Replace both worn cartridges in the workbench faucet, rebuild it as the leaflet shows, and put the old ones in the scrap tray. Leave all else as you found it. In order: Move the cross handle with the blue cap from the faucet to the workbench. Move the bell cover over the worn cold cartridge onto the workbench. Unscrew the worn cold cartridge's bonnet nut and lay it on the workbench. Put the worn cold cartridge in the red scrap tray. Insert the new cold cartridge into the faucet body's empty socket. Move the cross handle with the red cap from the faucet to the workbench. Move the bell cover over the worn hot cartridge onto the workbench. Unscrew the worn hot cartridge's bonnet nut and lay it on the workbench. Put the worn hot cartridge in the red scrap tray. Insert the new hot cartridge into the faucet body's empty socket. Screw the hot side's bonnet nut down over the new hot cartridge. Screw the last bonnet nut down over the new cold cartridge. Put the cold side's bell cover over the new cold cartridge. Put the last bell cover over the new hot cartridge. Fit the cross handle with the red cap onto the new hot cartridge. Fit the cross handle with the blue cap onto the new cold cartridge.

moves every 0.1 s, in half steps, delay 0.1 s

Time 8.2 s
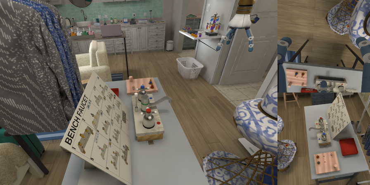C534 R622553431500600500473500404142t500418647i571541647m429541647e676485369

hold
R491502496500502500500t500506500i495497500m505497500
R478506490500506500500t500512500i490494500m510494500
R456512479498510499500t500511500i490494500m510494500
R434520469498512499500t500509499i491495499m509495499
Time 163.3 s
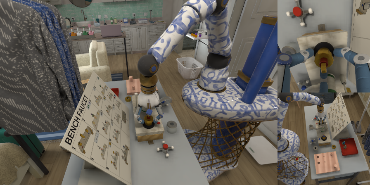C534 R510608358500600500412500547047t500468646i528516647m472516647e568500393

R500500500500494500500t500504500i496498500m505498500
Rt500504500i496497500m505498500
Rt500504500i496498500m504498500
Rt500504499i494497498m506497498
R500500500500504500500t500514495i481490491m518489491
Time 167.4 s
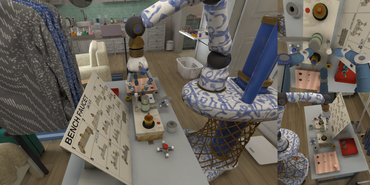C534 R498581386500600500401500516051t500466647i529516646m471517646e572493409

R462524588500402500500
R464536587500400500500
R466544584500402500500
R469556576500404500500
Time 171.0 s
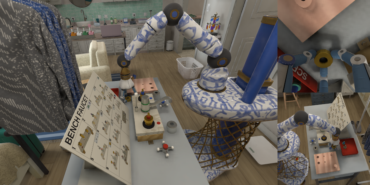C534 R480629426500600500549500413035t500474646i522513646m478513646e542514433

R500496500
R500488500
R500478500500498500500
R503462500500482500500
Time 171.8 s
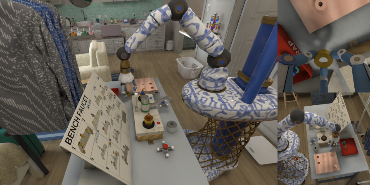C534 R481616425500600500569500427034t500474646i521513646m479512646e548508434

R546422466498426499500
R554430457498424499500
R561440455501424498500
R562456453501426498500
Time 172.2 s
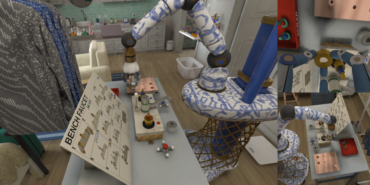C534 R491599417499600500597501475034t500474646i521513646m479512646e561497435

R558472455500430497500
R542494468500436497500e518496527
R523508482498446499500e490516566
R507506493498468499500e485516556
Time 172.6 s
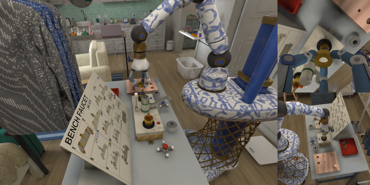C534 R503593408500600501596500528034t500474646i521513646m479512646e570493436

Re494508523
hold
hold
R500506503i485490493m516493493
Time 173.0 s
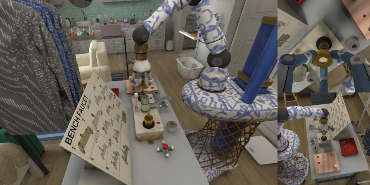C534 R504593407500600500591500541034t500474646i521513646m479512646e568495443

R503514502e494506513
R503526500e485512521
R500534500e478518524
R500534500e478520524
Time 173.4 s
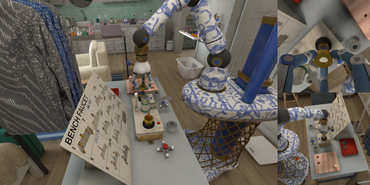C534 R504597408500600500591500541034t500474646i522513646m479513646e566496445

R500530500e483516517
R500524500
R500520500m515491493
R500518500
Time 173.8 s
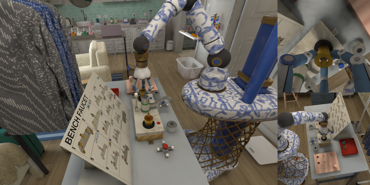C534 R504604408500600500591500541034t500475646i522513646m479513646e562500449

R500514500
R502508501
Ri483491492m514491494
hold
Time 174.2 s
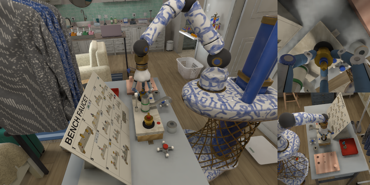C534 R504607408500600500591500541034t500475646i522513646m479513646e560501449

hold
R501500498500544500500
R501502498500590500500
R501502498500606500500
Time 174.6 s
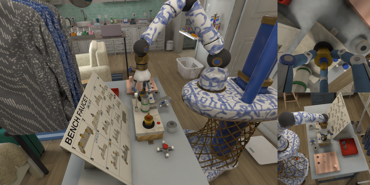C534 R504607408500600500598500519034t500475646i522513646m479513646e561500448

R501500498500606500500
R501500498500608500500
R500502500500606500500
R500502500500606500500
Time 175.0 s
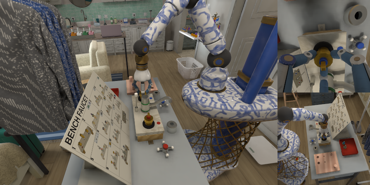C534 R504607408500600500587500450034t500474646i522512646m479513646e563497440

R503502500500606500500
R503500500500606500500
R500502500501606498500
R500502500501606498500
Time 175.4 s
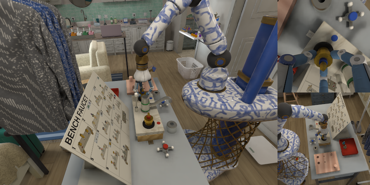C534 R504607408500600500515500401034t500474646i521513646m478512646e565495434

R502500501500606500500
R503502500500606500500
R503502500500606500500
R503502500500608500500
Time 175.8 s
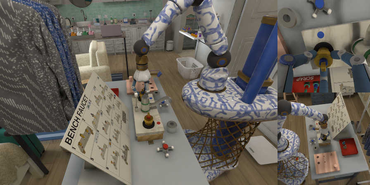C534 R504607408500600500438500421034t500475646i520513646m478513646e566494429

R502502501500606497500
R500502500500606497500
R501502498500606500500i485490493m517491492
R503502500500606500500
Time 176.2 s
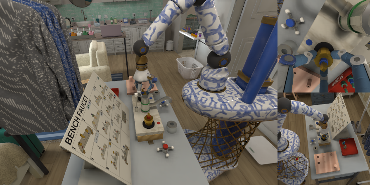C534 R504607408500600500400500491034t500475646i521513646m478513646e566494424

R503502500500604500500m516492493
R503502500501606498500
R501502498501606498500
R501502498500606500500
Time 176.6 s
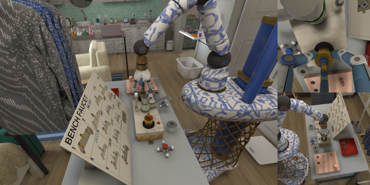C534 R504607408500600500418500557034t500475646i522513646m479514646e567494420

R503502500500606500500
R503502500500606500500
R501502498501606498500
R501502498501606498500m514490493
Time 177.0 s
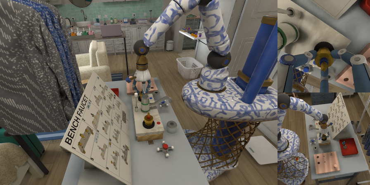C534 R504607408499600500495500600034t500475646i522513646m480514646e568494416

R500502500500606500500
R503502500500606500500
R503502500500606500500
R501502498501606498500i483492492
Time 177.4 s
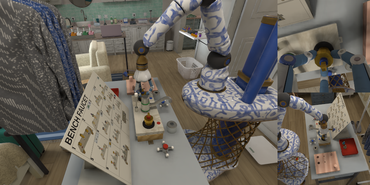C534 R504607408500600500561500579034t500475646i522513646m480513646e568494411

R501502498500604497500
R503502500500592500500
R503504500501576498500e504514449
R503504500500568497500e504530410
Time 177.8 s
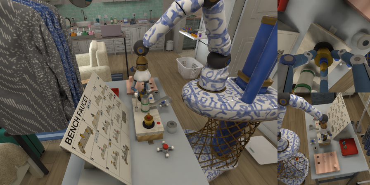C534 R504607408500600500600501508034t500474646i521513646m479513646e569495406

R501502498500542500500e506528426
hold
hold
hold
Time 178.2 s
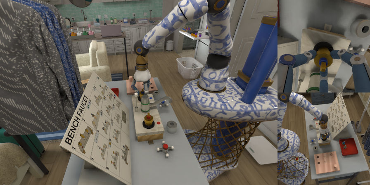C534 R504607408499600499598500482034t500474646i521513646m479512646e570499393

R500500500500500500500
hold
hold
hold
R500500500500500500500
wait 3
R500502500501496498500t500509497i489494496m511495496
R501502498501494498500t500503499i497498499m503498499e497506490
